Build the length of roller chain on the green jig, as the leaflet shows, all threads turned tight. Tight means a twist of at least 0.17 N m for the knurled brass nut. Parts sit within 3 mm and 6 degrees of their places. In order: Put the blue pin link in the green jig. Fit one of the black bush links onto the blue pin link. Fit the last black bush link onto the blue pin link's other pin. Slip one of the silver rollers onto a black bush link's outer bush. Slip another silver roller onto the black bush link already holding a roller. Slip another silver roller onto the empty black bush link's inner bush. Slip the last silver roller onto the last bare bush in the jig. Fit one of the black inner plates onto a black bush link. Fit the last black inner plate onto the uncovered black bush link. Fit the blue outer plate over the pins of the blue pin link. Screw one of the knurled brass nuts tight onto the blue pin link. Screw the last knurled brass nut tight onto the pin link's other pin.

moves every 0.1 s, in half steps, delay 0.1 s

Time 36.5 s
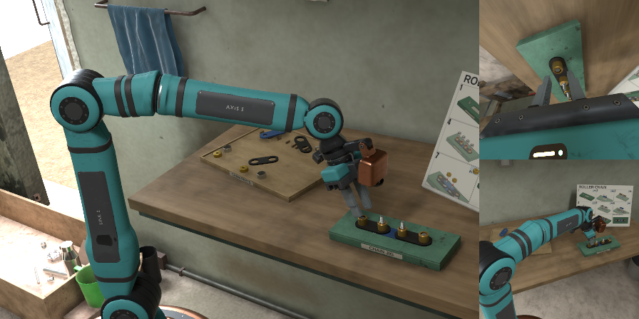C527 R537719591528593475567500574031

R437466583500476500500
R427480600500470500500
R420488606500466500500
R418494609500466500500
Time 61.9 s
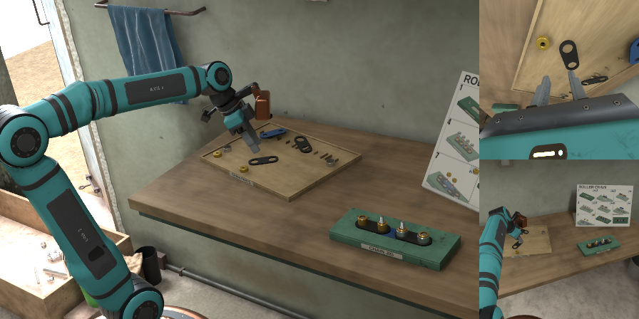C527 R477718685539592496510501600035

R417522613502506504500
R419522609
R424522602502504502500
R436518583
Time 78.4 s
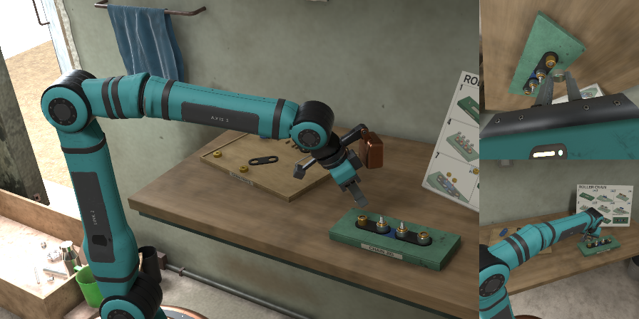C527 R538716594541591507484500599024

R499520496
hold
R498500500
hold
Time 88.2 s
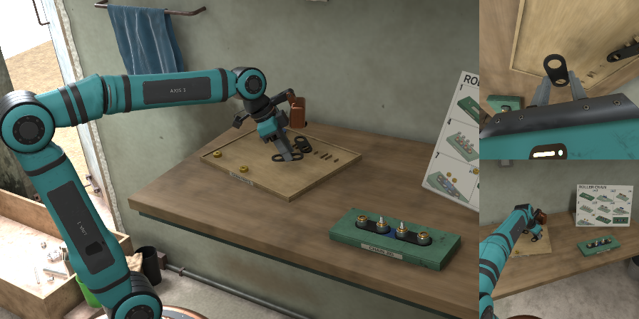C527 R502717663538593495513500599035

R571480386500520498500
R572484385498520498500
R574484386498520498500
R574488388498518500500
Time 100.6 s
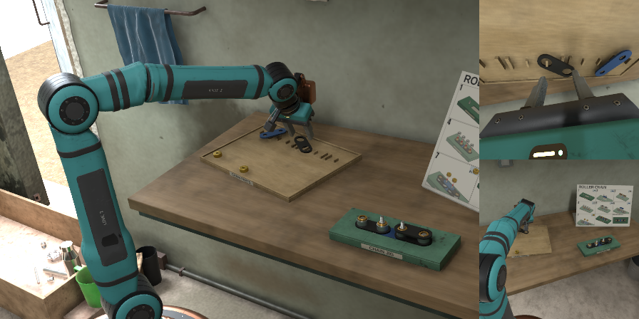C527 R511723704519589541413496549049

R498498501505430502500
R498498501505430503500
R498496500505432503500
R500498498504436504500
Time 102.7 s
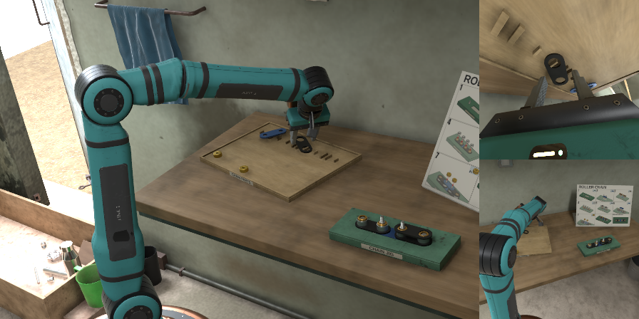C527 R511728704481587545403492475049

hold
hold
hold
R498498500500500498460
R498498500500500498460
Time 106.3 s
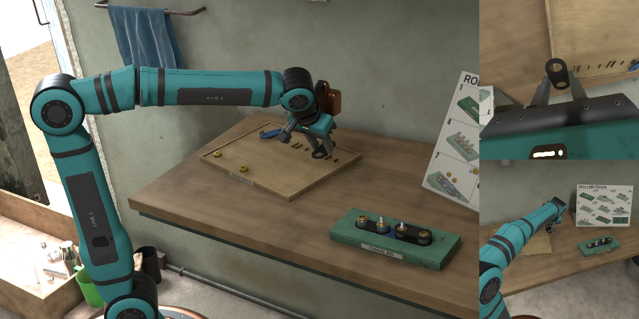C527 R523713658525590535426495568035

R527488389493568502500
R527490389493568502500
R526492390493568503500
R528494389495568502500
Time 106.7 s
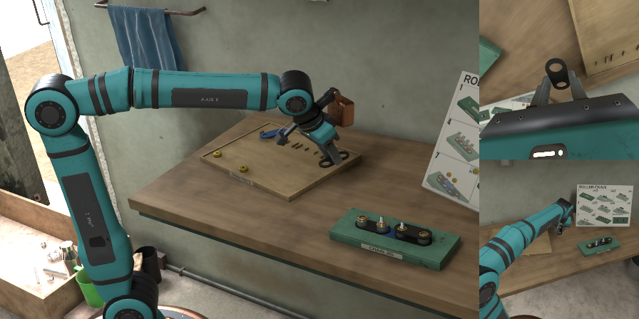C527 R528711639535591521457496590035

R527496389495568502500
R528496389495568503500
R529500389495568503500
R528502389496568504500
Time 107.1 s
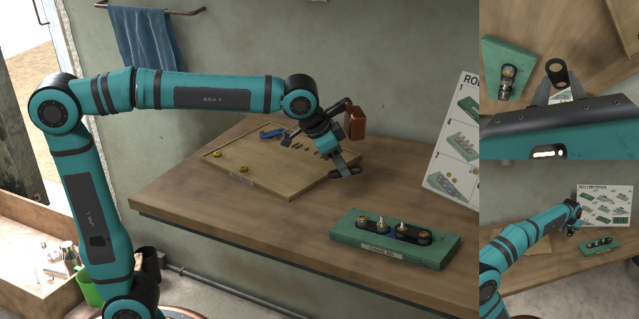C527 R532711621538592505495497600035

R527504389498568504500
R527504389499568504500
R527508391497566505500
R524516405498560505500
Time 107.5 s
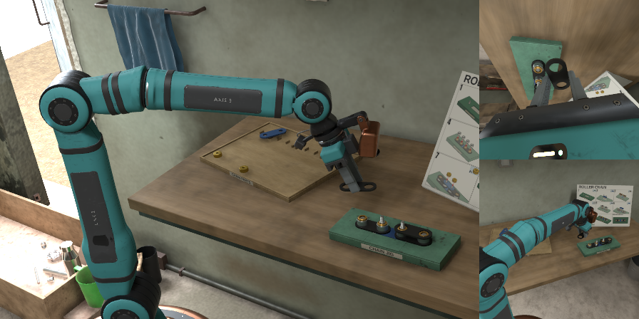C527 R537711603535593490533498594035

R519522421497548503500
R513524449498532501500
R506522472498518501500
R500512490
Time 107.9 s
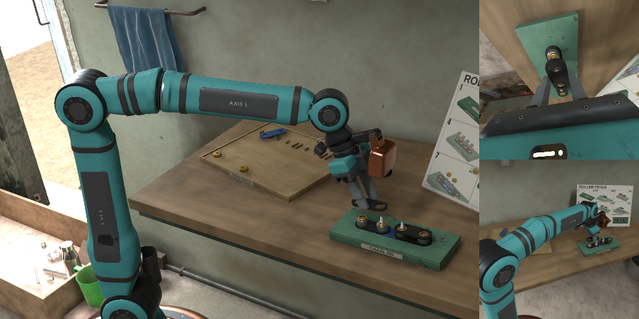C527 R541715589528594480559500581035

hold
hold
hold
R498500501
R498502501
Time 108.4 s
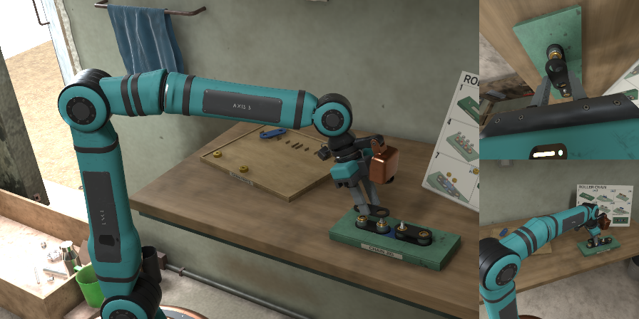C527 R541717588527594479562500579035

R498510501
R498516501
R498524501
R497526500
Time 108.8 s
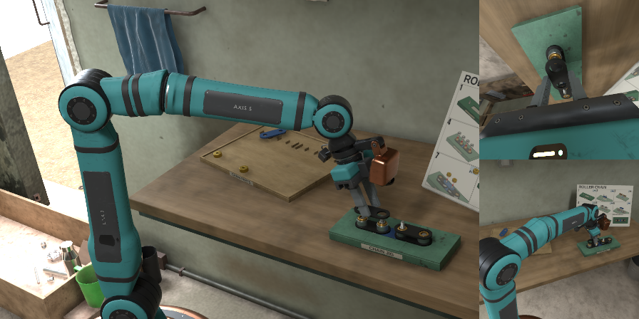C527 R542718588527594479562500579035

R496522501
R497516500
R497510500
R497508500
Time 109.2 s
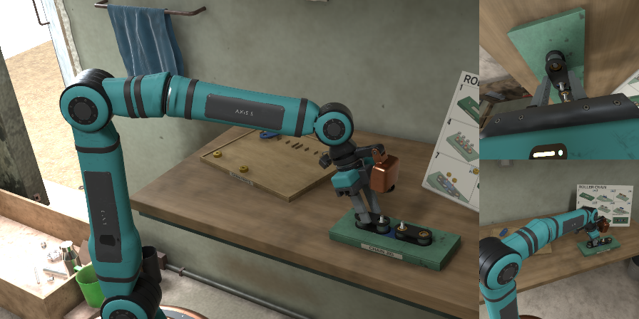C527 R542723588527594479562500579035

hold
hold
hold
R498498501500498500511
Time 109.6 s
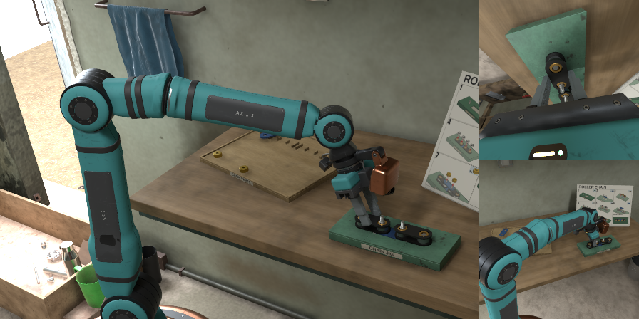C527 R542724588527594479562500579035

hold
hold
hold
R497492500
R497484500
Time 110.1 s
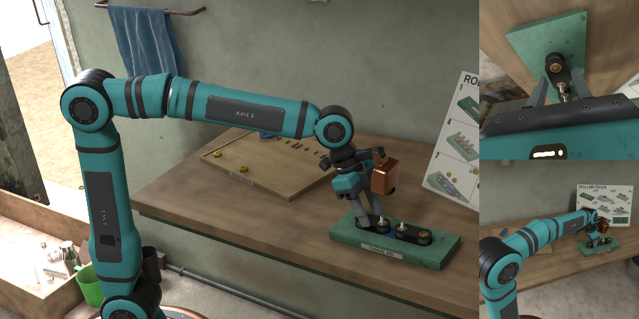C527 R542724588527594479561500579046

R495468504
R493450508
R488442524499496498500
R479446549499490498500
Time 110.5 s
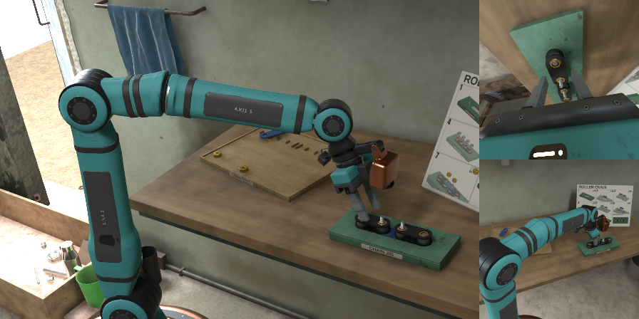C527 R541719588527594479561500579046

R469460579499484498500
R458472605499480498500
R453482621499476498500
R450486627501476497500
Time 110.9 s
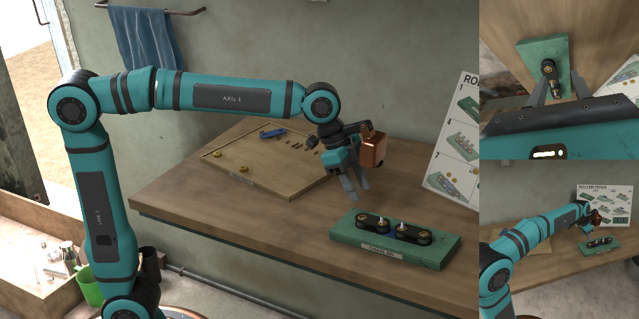C527 R538713599529594480555501583046

R448490630502474499500
R447492631502474499500
R449494632500474500500
R447496631499474498500
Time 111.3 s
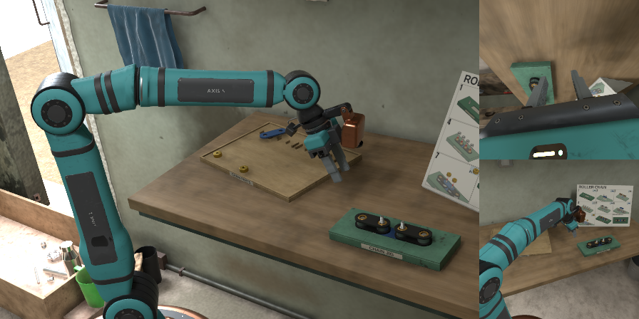C527 R529711623533593485541500591046

R449498631501474497500
R448500632501474497500
R448502632502474499500
R450504632502474499500
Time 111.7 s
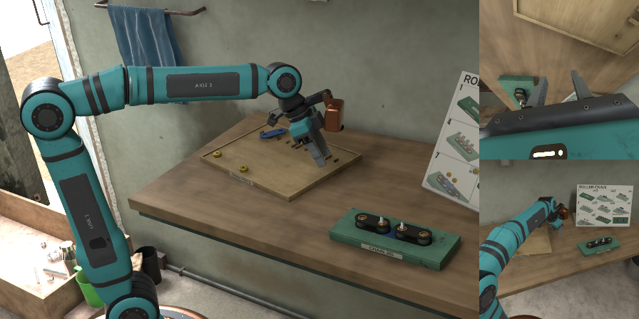C527 R522711641536593488529501596046

R450506631502474499500
R450508632502474498500
R449510632502474498500
R449510633502474498500
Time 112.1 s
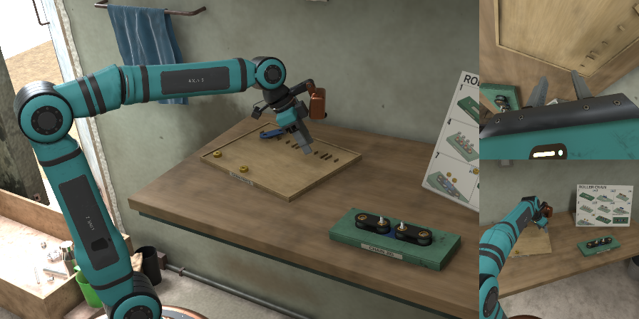C527 R513713666538592494513501599046

R450512630502474500500
R450516632502474500500
R451518632502474500500
R450520630502474498500
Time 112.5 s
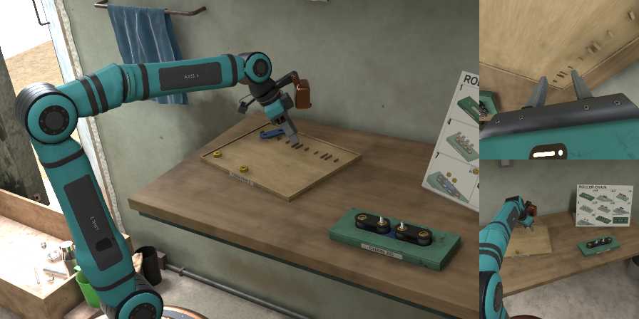C527 R505715687539592500498501600046

R450520630502474498500
R451522629502474498500
R452524628502474498500
R454524625502476500500
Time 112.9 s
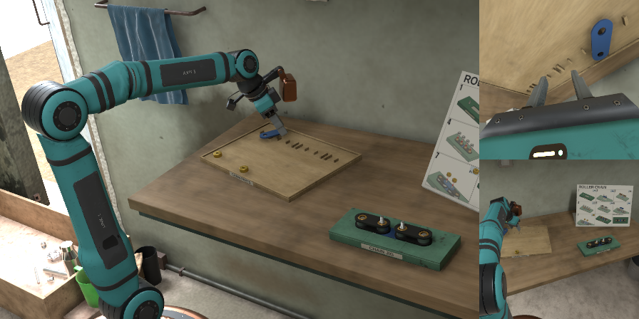C527 R497718709540591506484501599046

R458522608502478500500
R467516585502484500500
R478510554502490499500
hold
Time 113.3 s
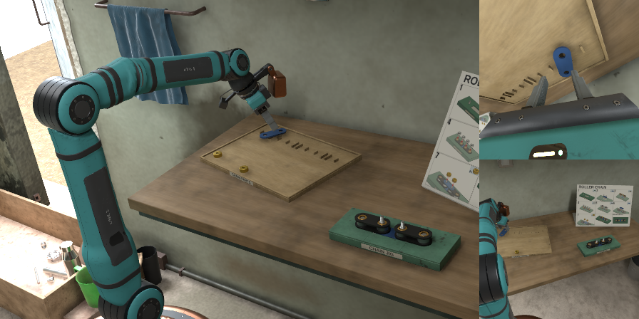C527 R490722726539591510473501596046

R495500509502498501500
hold
hold
hold
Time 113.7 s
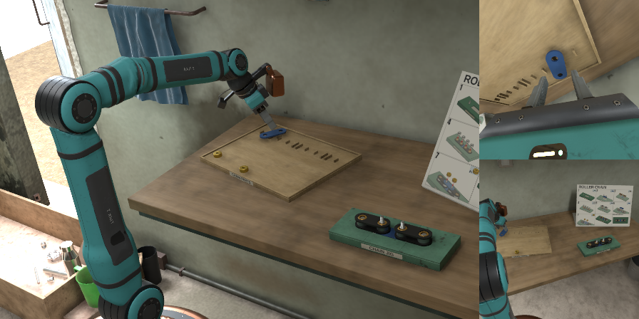C527 R489723728539591512471500596046

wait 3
R501498498
hold
hold
R499498498
hold
hold
R499506498
R499514498500498500500
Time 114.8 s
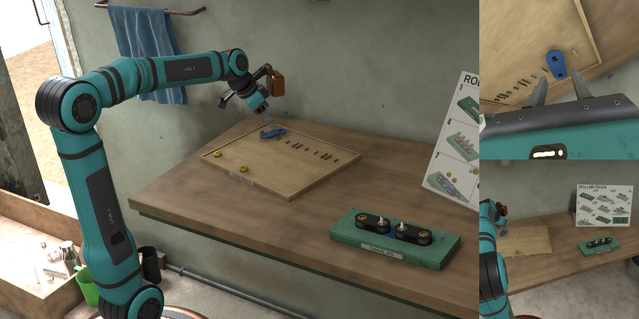C527 R490723728539591512471500596046

R501526498
R500532500
R498528499
R498520499
